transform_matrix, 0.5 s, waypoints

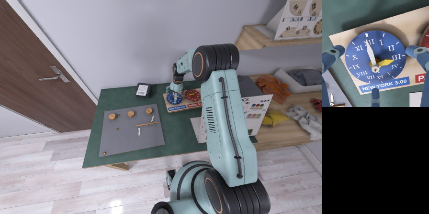R 581 19 72, 0 1 -100, -66 -75 -1, 120, tips 0 -68 146, 59 34 146, -58 34 147. Base. Head -7 56. Camera 40 201 733, 56 -7 -83, -13 -99 0
matrix: 0.753 -0.658 0.000 0.581 -0.658 -0.753 0.009 0.019 -0.006 -0.007 -1.000 0.072; gripper: 0.120; thumb: 0.000 -0.068 0.146; index: 0.059 0.034 0.146; middle: -0.058 0.034 0.147
base: 0.000 0.000 0.000
head: -0.128 0.973

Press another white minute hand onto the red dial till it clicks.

matrix: 0.833 -0.552 0.032 0.547 -0.553 -0.833 0.024 0.087 0.013 -0.038 -0.999 0.103; gripper: 0.119; middle: -0.059 0.034 0.147
